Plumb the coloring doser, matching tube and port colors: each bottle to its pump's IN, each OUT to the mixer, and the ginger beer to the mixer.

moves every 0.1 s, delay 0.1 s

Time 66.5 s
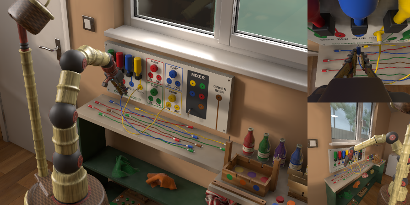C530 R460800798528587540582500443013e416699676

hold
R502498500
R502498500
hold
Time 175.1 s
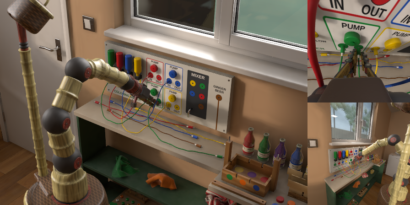C530 R504808777553568551581477447012e422706666

R503498504499500498500
R505498506499500498500
R506498507499500498500
R507499508499500496500
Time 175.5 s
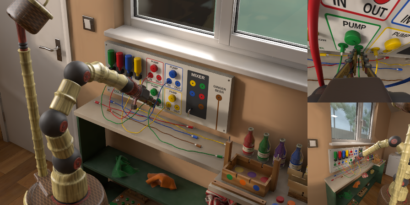C530 R504808778554568549581474448012e422707667

R506499508499500495500
R508499510499499495500
R508499510500499495500
R508499509500499495500
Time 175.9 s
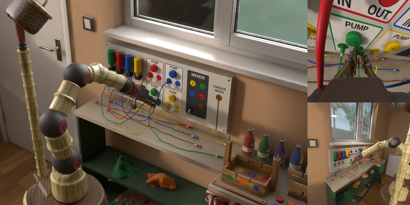C530 R504808778558566547579468448012e422710667

R505499506500499497500
R503499502
R502499500
R501499499
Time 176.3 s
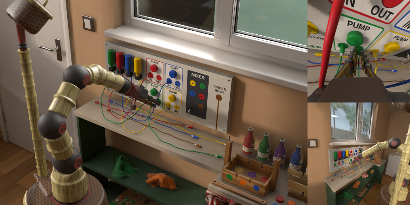C530 R504808778560565547578465449012e421711666

hold
hold
hold
R501499500501500499500
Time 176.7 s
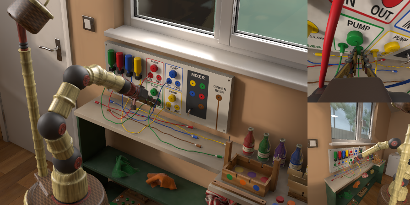C530 R504808778560564548578465449012e420711665

R503499502502500500500
R505499505502499502500
R507499508503499503500
R509499511504500504500
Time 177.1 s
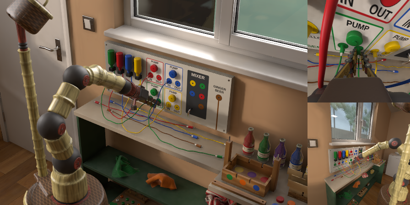C530 R504808778558565549580468449012e421711666

R510499512505500505500
R509499511505500505500
R507499507
R504499503
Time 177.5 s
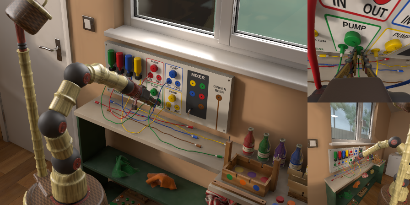C530 R504808778554567552581475447012e422708666

R502499501
R501499500
R502499500501500500500
hold
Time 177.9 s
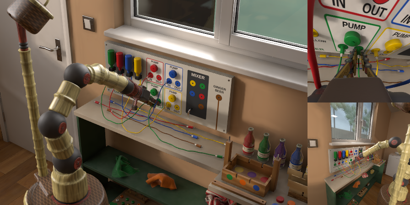C530 R504808778554566552581476447012e422709665

hold
R502499500501500500510
R502499500501500500508
hold
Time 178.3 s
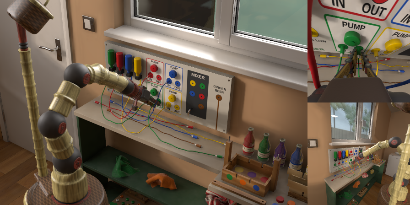C530 R504808778553566553582476447012e422709665

hold
hold
hold
R498498497
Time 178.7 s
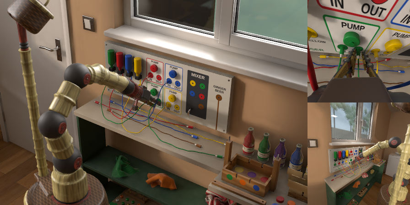C530 R505808779553566553582476447020e422709665

R493493491
R486486484
R479477476499500503500
R477472471497499506500
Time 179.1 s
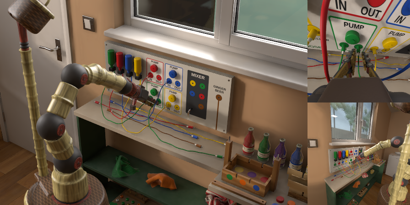C530 R500803773553567553582477447020e417704658

R481473475496499507500
R487478481496499508500
R489480485496498509500
R488479485496497509500
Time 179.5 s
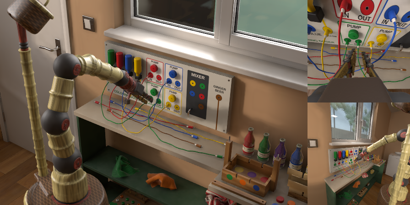C530 R493793764544574550585484450020e414690651

R482472483495496511500e491495483
R474466483493493514500
R467468492491489513500
R464477503490486510500
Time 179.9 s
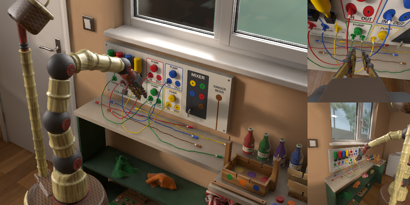C530 R483781758526585546591494460020e410689644

R463489514490484506500
R462496522491483503500
R462500525492482501500
R463501526493482500500
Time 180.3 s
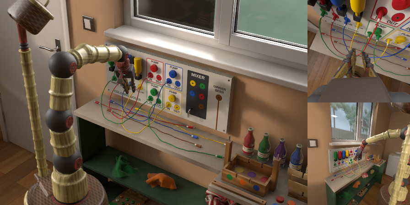C530 R467778766512592538598494483020e412689650

R463502526493482500500
R463502526493482500500
R464502526493482500500
R464501526493482500500
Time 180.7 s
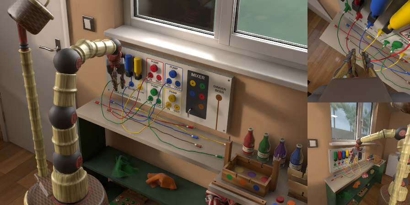C530 R452780778504596529599493510020e415690662

R464501526493482500500
R464502525493482500500
R464502525493482500500
R465503526493482499500
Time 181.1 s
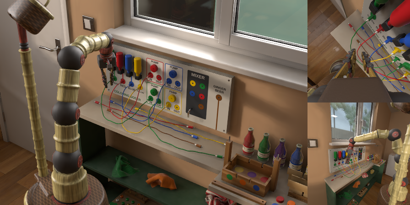C530 R437781790498598518593495537020e415694676

R466507528494482499500
R467511530494482499500
R469517533495483499500
R471522536496483498500
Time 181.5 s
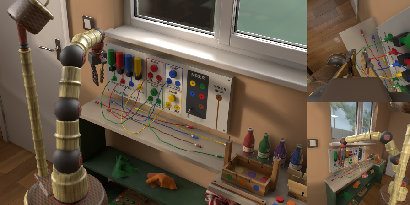C530 R423786804497600507580498560020e413702695

R476529536497484498500
R480532536498486498500
R484536535499487498500
R486537532500488498500
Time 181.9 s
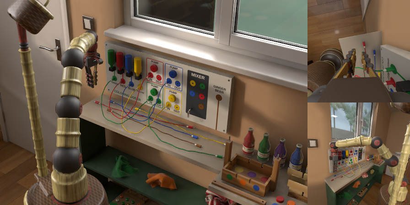C530 R413800820499600502564499577020e410715714

R490540524501491498500
R494539515501495499500
R497532507501498500500
R500523501
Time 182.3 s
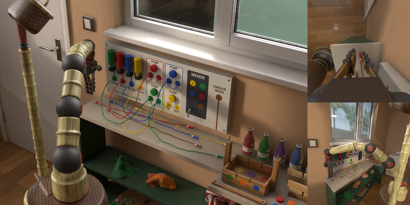C530 R410817828501600501557499582020e408725724

R501511498
hold
hold
hold
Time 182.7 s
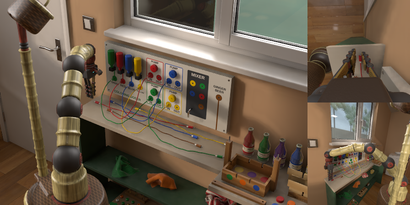C530 R410821828501600502557498582020e408726724

hold
hold
hold
R500497499
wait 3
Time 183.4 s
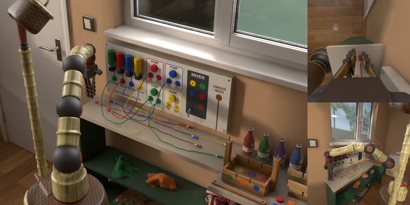C530 R410820828501600502557498582020e408726724

R507502494501499499500
R515505490
R521508487501499499500
R523509487502498499500
